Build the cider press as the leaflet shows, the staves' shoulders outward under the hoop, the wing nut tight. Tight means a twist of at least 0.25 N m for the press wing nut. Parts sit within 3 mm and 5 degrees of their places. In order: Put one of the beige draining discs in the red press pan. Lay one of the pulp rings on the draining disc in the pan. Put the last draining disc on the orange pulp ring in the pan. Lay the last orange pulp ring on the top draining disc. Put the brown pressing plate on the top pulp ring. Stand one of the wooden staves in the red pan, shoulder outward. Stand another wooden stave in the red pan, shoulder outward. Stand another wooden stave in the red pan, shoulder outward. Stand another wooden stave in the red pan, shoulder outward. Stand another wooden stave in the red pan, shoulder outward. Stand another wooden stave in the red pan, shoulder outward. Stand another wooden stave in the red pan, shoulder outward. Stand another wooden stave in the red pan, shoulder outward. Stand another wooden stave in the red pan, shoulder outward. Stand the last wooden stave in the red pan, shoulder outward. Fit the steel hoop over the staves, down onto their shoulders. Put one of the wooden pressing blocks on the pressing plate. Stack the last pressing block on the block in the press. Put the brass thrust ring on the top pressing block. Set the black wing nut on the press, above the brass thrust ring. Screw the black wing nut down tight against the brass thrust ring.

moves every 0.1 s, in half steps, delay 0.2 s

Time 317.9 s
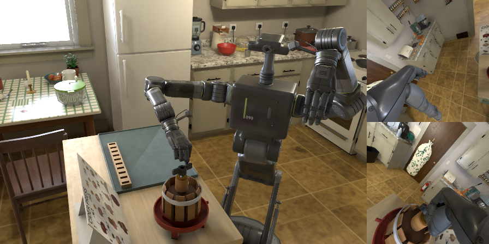C528 R511682506513597478549475417000t521544580i518545624m506543574r490540566l478539560e471644612 L597603467500600500541500591096t515512623i521394624m504394625r487393622l472396602e651615512

R486500440
R460500452i499504501
R442500470i499505501
R436498497e498510501
R438498521i499505502e491504519
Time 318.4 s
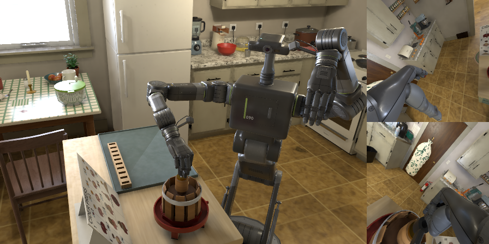C528 R505682494513597478549475417000t521544580i517546624m506543574r490540566l478539560e474646601 L597603467500600500541500591096t515512623i521394624m504394625r487393622l472396602e651615512

R451498544i499506502
R468500560
R495498566i499502500
R520498565i499500500
R545498551i500496499
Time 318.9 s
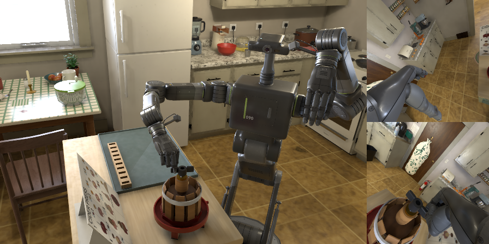C528 R495682506513597478549474417000t521544580i516554626m506543574r490540566l478539560e471647611 L597603467500600500541500591096t515512623i521394624m504394625r487393622l472396602e651615512

R563498533i500496499
R569498506i501495498e503484491
R566500484i500497499
R552498459i500499499
R535500445i499503501
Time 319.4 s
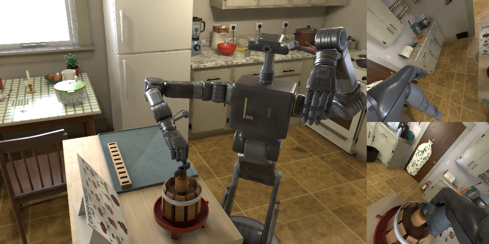C528 R509683509513597478549474417000t521544580i517547624m506543574r490540566l478539560e470645614 L597603467500600500541500591096t515512623i521394624m504394625r487393622l472396602e651615512

R508498437i499502501
R486500440i499504502
R460500452
R445500471i500501500
R434498497e499506503
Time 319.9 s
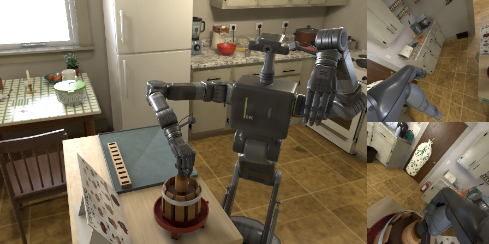C528 R508683496513597478549475417000t521544580i517548625m506543574r490540566l478539560e474646601 L597603467500600500541500591096t515512623i521394624m504394625r487393622l472396602e651615512

R439498521i500499500
R451498544i499502501
R468498560
R495498566i500499500
R519500563
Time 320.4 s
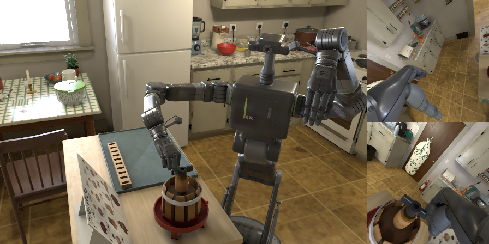C528 R495683501513597478549474417000t521544580i517550625m506543574r490540566l478539560e471648608 L597603467500600500541500591096t515512623i521394624m504394625r487393622l472396602e651615512

R544500549i500498499
R559498534i500497499
R567498508e503484495
R566498484i499500500
R554500458i500499500
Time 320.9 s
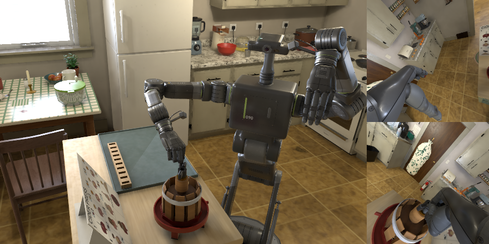C528 R506684510513597478549474417000t521544580i517546624m506543574r490540566l478539560e470647616 L597603467500600500541500591096t515512623i521394624m504394625r487393622l472396602e651615512

R537498443i500501500
R508498437
R486498440
R461500454i499502501
R445500471
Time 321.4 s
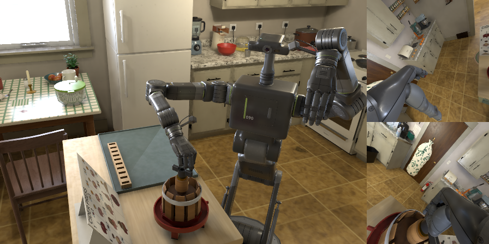C528 R509684497513597478549475417000t521544580i518544623m506543574r490540566l478539560e473646603 L597603467500600500541500591096t515512623i521394624m504394625r487393622l472396602e651615512

R436498497i499503501
R439498519i499504501e492506521
R451498544e484504543
R468498558e482500558
R495500566i499500500
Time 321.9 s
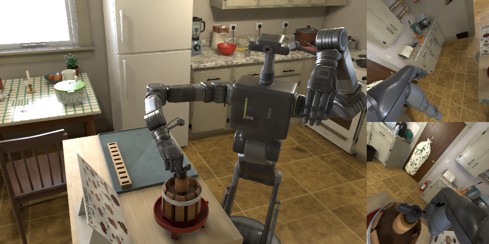C528 R496684499513597478549474417000t521544580i517552626m506543574r490540566l478539560e472648605 L597603467500600500541500591096t515512623i521394624m504394625r487393622l472396602e651615512

R515500562i500499500
R520498544i500498500
hold
Ri500497499
Ri500497499
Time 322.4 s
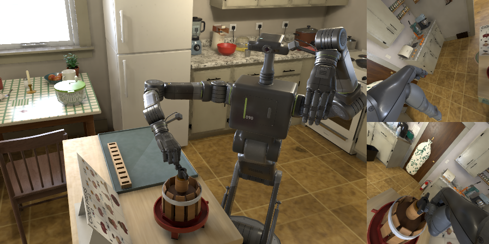C528 R497684509513597477549474417000t521544580i517551626m506543574r490540566l478539560e470649616 L597603467500600500541500591096t515512623i521394624m504394625r487393622l472396602e651615512

Ri500497499
Ri500496499
Ri500496499
hold
R503496503
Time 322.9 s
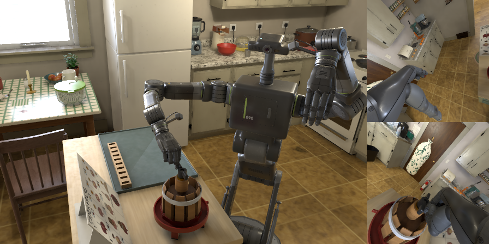C528 R497684509513597478549474417000t521544580i517547624m506543574r490540566l478539560e470649616 L597603467500600500541500591096t515512623i521394624m504394625r487393622l472396602e651615512

hold
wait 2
R526498511i499500500
R547498517
R564498510i500501500
R563498493
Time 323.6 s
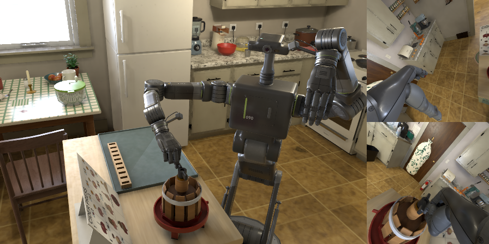C528 R501685511513597478549474417000t521544580i517547624m506543574r490540566l478539560e469648617 L597603467500600500541500591096t515512623i521394624m504394625r487393622l472396602e651615512

R556498470e510484459
R542498454i499502500
R520498444
R501500443
R480500448i499503501
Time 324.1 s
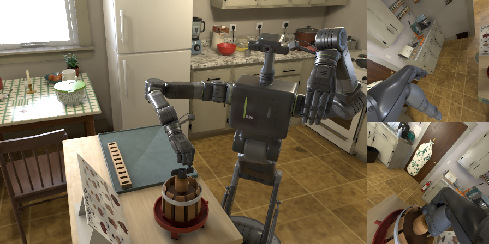C528 R512685503513597478549474417000t521544580i518544623m506543574r490540566l478539560e472646608 L597603467500600500541500591096t515512623i521394624m504394625r487393622l472396602e651615512

R464500457i499504501
R458498473
R461498489i499505502
R468498499
R473498506i499505502
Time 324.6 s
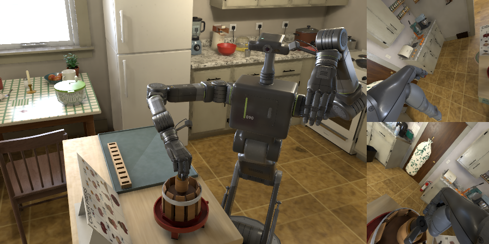C528 R505685494513597478549474417000t521544580i518546624m506543574r490540566l478539560e474648600 L597603467500600500541500591096t515512623i521394624m504394625r487393622l472396602e651615512

R478498509i499504501
R480498510
R482498510i499501500
R484498509i500499500
R490498507i500497499
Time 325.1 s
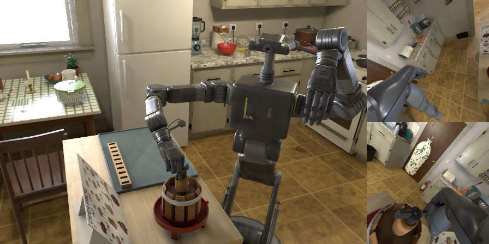C528 R500685495513597478549474417000t521544580i516555626m506543574r490540566l478539560e473650602 L597603467500600500541500591096t515512623i521394624m504394625r487393622l472396602e651615512

R494498506i501495499
Ri501493498
Ri501492498
Ri501491498
R499498503i501490497
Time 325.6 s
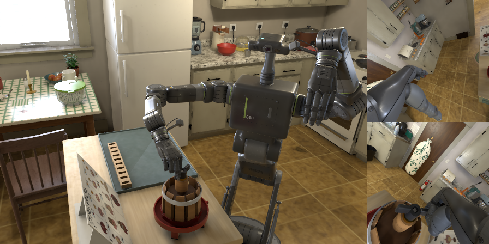C528 R498685496513597478549474417000t521544580i516557627m506543574r490540566l478539560e473650603 L598603467500600500541500591096t515512623i521394624m504394625r487393622l472396602e651615512

R511498496i501489497e506490492
R529498491i502490497 Le493504498
R542496495i502489496
R544492501i501495498
R533468506i500502501
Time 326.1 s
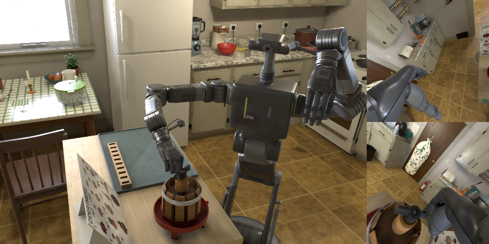C528 R502685494513597478549474417000t521544580i518545623m506543574r490540566l478539560e474648601 L597603467500600500541500591096t515512623i521394624m504394625r487393622l472396602e651615512

R519442513i499504502
R512426538i499504502e494464527
R514426567
R519444595
R521460609
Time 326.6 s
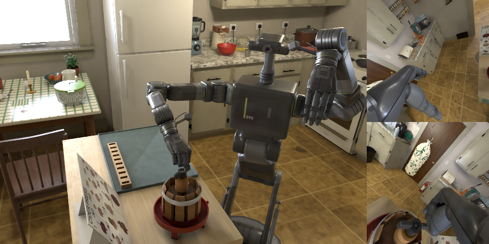C528 R507675499513597478549474417000t521544580i517547624m506543574r490540566l478539560e473642606 L597603467500600500541500591096t515512623i521394624m504394625r487393622l472396602e651615512

R519474617
R520476613e487502594
R517480595e494498577
R515484571e497504557
R510492539e499502532
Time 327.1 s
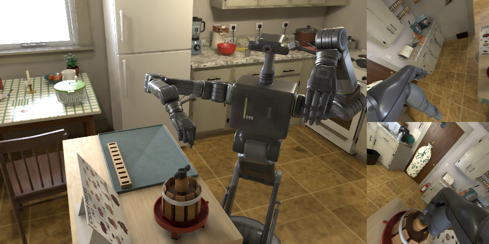C528 R512666524513596477549474417000t521544580i517548624m506543574r490540566l478539560e469642628 L597603467500600500541500591096t515512623i521394624m504394625r487393622l472396602e651615512

R507496515e500500513
hold
hold
hold
Rt500500502i500503501m500500501
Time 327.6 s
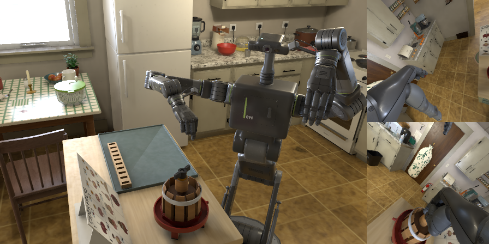C528 R513665531513597478549474417000t521544580i517548624m506543574r490540566l478539560e469642632 L597603467500600500541500591096t515512623i521394624m504394625r487393622l472396602e650615512

Rt499498517i499517504m499501511r500499505l500500501
Rt497481538i500537504m498510532r499501524l501498514
Rt495458541i502546501m498539547r498527550l499510538
Rt495448526i504541496m498559538r498555550l495543546
Ri504525495m500545519r498564530l493565528
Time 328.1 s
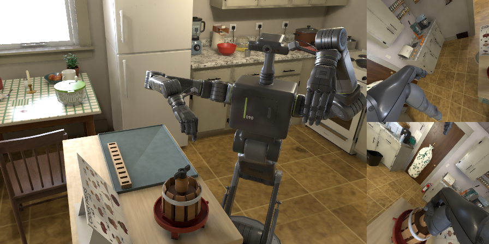C528 R513665531513597478549474417023t518529616i517581629m505553607r489541592l478536576e469642632 L597603467500600500541500591096t515512623i521394624m504394625r487393622l472396602e650615512

Rt499480498m500526502r500538507l496551507
Rt500493498m500512500r500518498l498528493
Rm500508500r500508498l500510495
hold
Rl500502499
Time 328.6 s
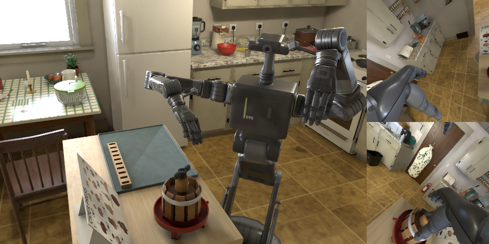C528 R513665531513597478549474417096t515489623i521604625m504605626r488604622l472602603e469642632 L597603467500600500541500591096t515512623i521394624m504394625r487393622l472396602e650615512

Rl500501500
hold
hold
hold
hold
hold
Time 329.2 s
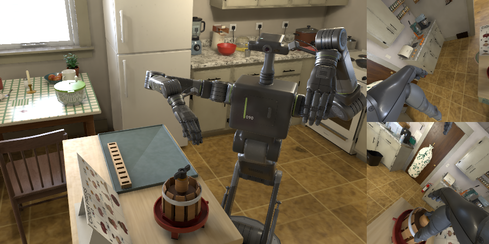C528 R513665531513597478549474417096t515488623i521604625m504606626r488607621l472603603e469642632 L597603467500600500541500591096t515512623i521394624m504394625r487393622l472396602e650615512

hold
hold
hold
hold
hold
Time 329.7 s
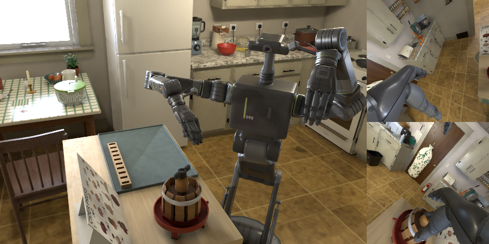C528 R513665531513597478549474417096t515488623i521604625m504606626r488607621l472603603e469642632 L597603467500600500541500591096t515512623i521394624m504394625r487393622l472396602e650615512

done
